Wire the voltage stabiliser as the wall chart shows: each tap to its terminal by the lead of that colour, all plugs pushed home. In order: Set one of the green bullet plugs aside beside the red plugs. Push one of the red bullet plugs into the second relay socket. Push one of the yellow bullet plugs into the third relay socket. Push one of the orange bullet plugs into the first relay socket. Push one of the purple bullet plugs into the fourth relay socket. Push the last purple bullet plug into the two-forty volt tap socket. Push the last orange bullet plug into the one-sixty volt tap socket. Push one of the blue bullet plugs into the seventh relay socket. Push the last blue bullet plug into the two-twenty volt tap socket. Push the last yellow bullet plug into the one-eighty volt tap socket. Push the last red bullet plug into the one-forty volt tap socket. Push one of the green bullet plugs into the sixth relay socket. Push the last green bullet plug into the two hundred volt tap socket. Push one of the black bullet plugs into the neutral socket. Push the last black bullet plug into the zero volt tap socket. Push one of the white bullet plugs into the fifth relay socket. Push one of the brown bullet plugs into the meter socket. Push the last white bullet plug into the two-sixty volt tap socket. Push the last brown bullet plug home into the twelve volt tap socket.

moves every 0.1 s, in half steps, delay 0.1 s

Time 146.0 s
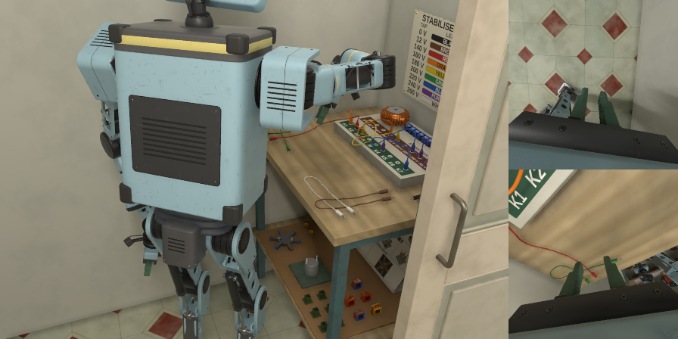C531 R552690652461592503493500400038e587617577 L396804571475596492484504599020e385681597

R372524532505510553500
R377520531508510551500
R384516528508508549500
R405522524506506541500
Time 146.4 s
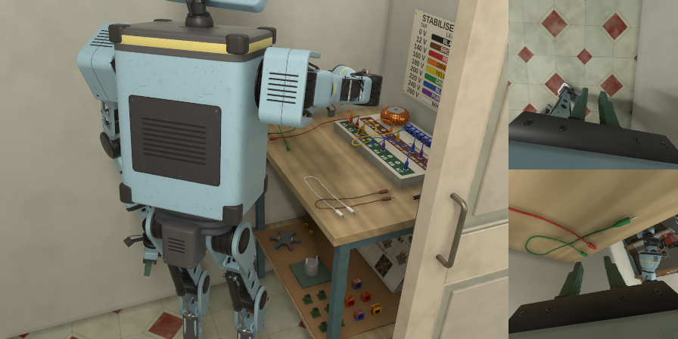C531 R526694658430571510486500401038e579632581 L396804571475596492484504599020e385681597

R434532518505506528500
R461534509504504517500
R485530502
R498520501
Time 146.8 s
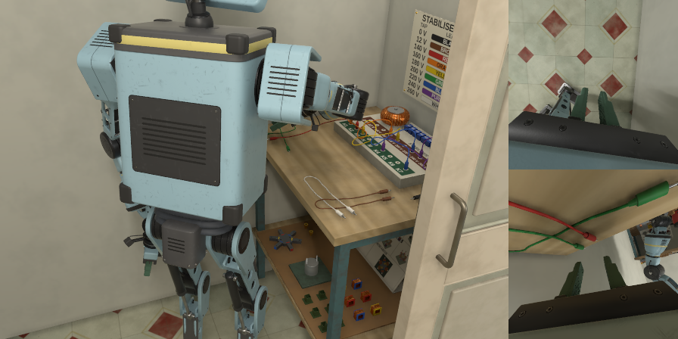C531 R513700662418556514483500401038e570643583 L396804571475596492484504599020e385681597

R500508500
hold
hold
R502514499500500500488
R503528497
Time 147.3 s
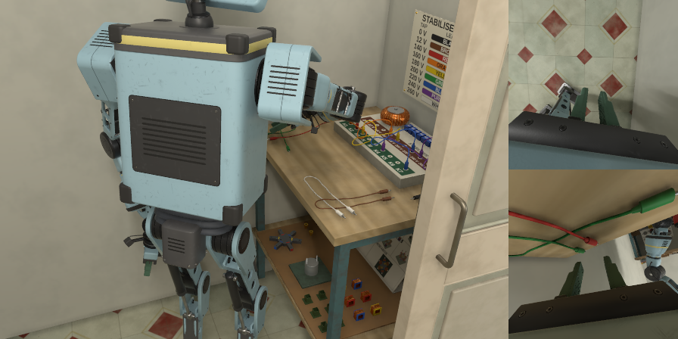C531 R513702662418556514483500401038e568645583 L396804571475596492484504599020e385681597

R501536494
R501536496
R499528498
R498520500
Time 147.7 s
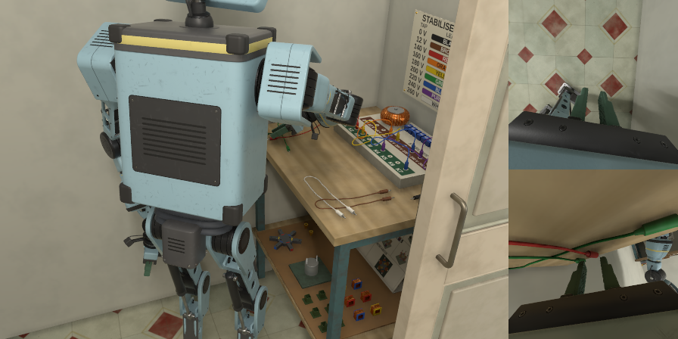C531 R514709661418556514483500401026e565648583 L396804571475596492484504599020e385681596

R500510500
hold
hold
R500502500500500500474
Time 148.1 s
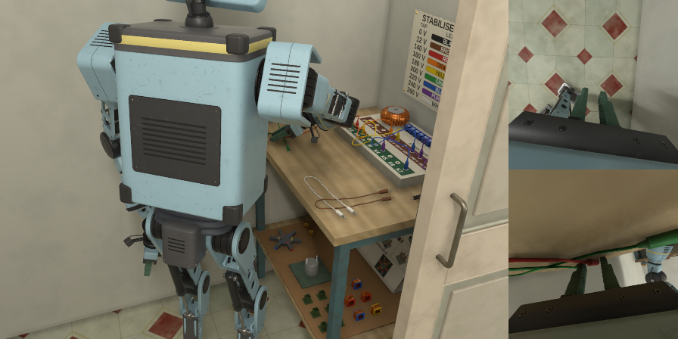C531 R513711661418556514483500401026e563649583 L396804571475596492484504599020e385681597

hold
hold
hold
hold
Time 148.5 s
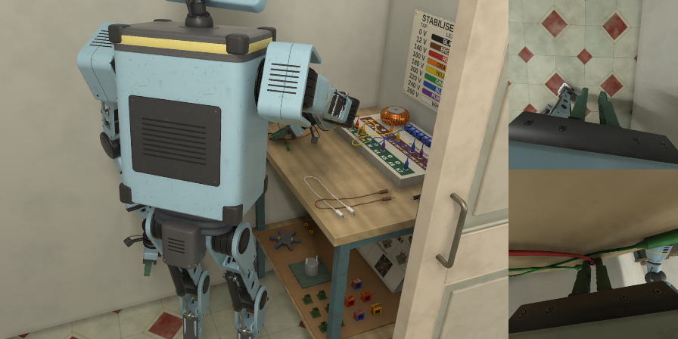C531 R513711660418555514484500401011e563649583 L396804571475596492484504599020e385681596

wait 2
R501492502
R501478502
R508458502499498496500
R521448499498496491500
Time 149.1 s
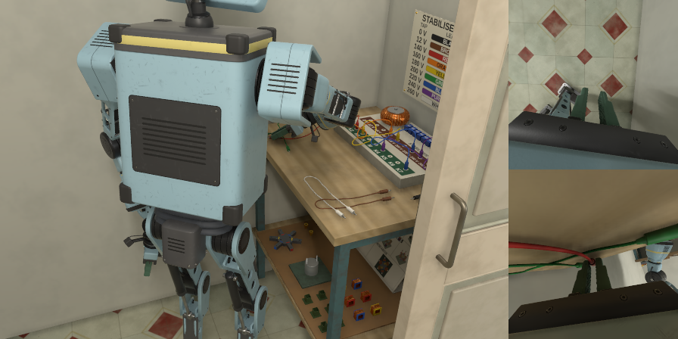C531 R514709661418556514483500401011e565648583 L396804571475596492484504599020e385681597

R552450497497492479500e540440504
R584460494495488464500
R613466495494484451500
R628472493493482445500
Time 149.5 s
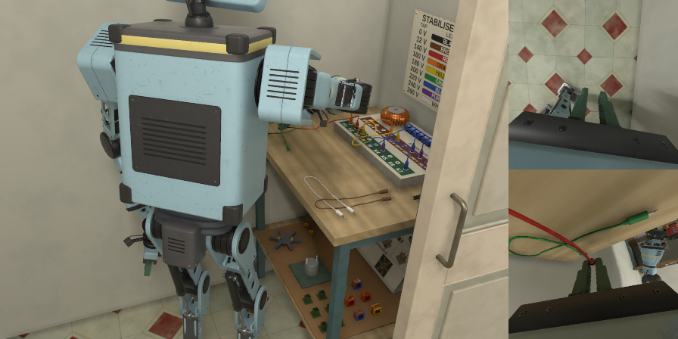C531 R524699660428568509489501401010e573637584 L396804571475596492484504599020e385681597

R640468494497482439500
R640464494499482440500
R640462494501480440500
R639462496503480439500
